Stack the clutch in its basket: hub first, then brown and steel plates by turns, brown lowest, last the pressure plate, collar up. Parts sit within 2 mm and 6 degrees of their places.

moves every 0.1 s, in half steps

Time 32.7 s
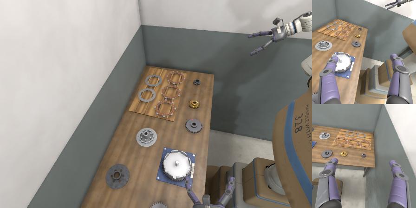C553 R620636448422559521522494597126t500426646i500574647e706617396 L536655283523542588595470490126t500575646i500426647e559635184

R501498498 L501498498
B503499502
B512498506
B524497512
B535496517
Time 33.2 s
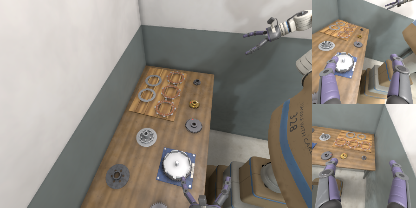C553 R611636450421558519519494598126t500426646i500574647e700617399 L531654283520542588595471492126t500575646i500426647e556635185

B541495520
B543494521
B541494520
R508496497 B538495518
B527497513
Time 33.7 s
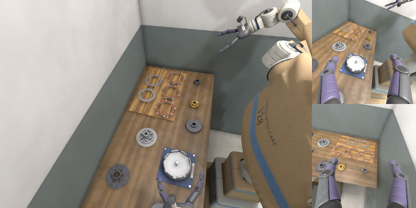C553 R579636457420559513512494599126t500426646i500574647e672617412 L511655284514542590595470499126t500575646i500426647e544635188

L507496495 B516498508
hold
hold
hold
hold
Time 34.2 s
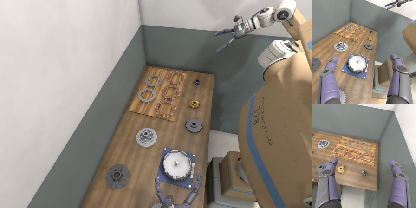C553 R576636457420559513511494599126t500426646i500574647e667617414 L510655284513542590596471500126t500575646i500426647e542635188

hold
hold
hold
hold
hold
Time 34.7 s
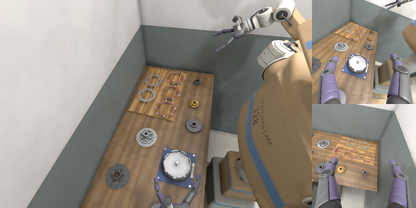C553 R576636457420559513511494599126t500426646i500574647e667617414 L509655284513542590596470500126t500575646i500426647e542635188

R501504498e501504498 L501504498e499508502
R501516498e501514498 L501516498e500522503
R501530498e500530500 L501530498e500538503
R501540498e498544499 L503542500e500548503
R501548498e498550499 L503552500e500552503
